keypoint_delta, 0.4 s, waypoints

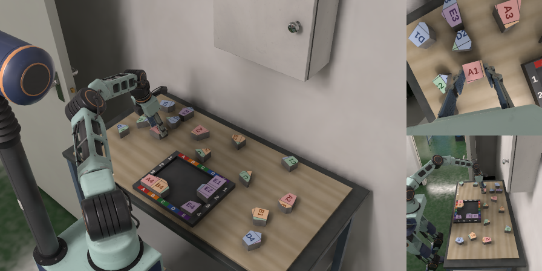R -220 1220 1481, 19 96 18, 66 1 -75, 53. Base. Camera 2094, -2 65 76, 100 3 0

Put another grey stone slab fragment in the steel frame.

R509455481503500495495500509
